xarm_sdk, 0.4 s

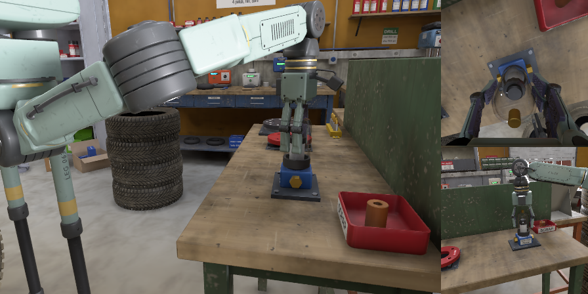R 681 309 989, 0 0 -100, -9 -100 0, 68. Camera 826 -339 1157, -44 86 -27, 89 45 -2
arm.set_servo_cartesian([680.9, 309.4, 989.0, -179.9, -0.1, -5.2])
arm.set_gripper_position(479)

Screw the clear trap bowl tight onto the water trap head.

arm.set_servo_cartesian([680.5, 309.7, 988.9, -179.9, -0.1, 46.6])
